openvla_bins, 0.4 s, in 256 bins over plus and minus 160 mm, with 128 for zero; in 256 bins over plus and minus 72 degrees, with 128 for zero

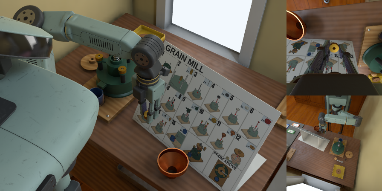R 15 53 1148, 1 68 73, -73 -50 48, 26. Base. Camera 1004, -1 -68 -73

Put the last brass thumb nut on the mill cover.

111 64 163 127 79 75 36 128 128 128
